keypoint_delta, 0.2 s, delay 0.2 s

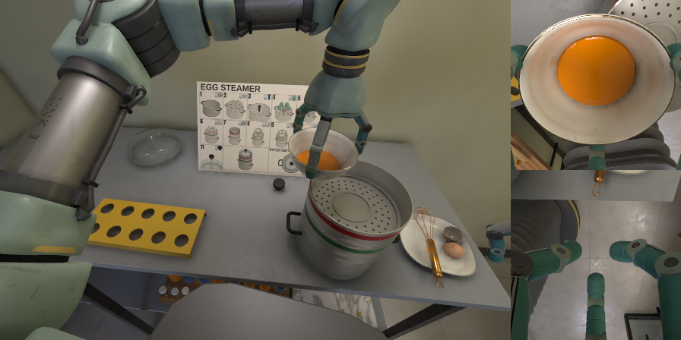R 411 352 149, 0 100 0, 82 0 -57, 30, tips 0 -23 146, 20 12 146, -20 12 146. L 127 275 339, 0 100 0, 100 0 5, 123, tips 0 72 147, 59 -33 147, -59 -33 147. Base. Head 14 44. Camera 569, 0 70 72, 100 0 0

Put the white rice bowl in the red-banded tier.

R500500500496500503503500497t500500500i500500500m500500500 L565498468486500500516501501t499486502i484511502m516513502 B500500500
